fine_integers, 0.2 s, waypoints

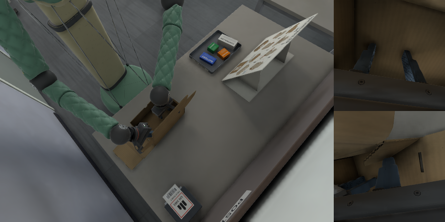R 691 -268 30, 39 53 -75, -7 -80 -60, 0. L 653 -145 15, 0 0 -100, -9 -100 0, 50. Base. Camera 941 -374 929, -29 25 -93, 80 59 -9
69076,-26807,2970,-24658,2529,-4700,0,65317,-14527,1484,-31376,1416,45,5019,0,0,0

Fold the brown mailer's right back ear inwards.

67579,-28486,2931,-24687,2119,-3329,0,65294,-14478,637,-31361,1408,40,5034,-1,5,-1
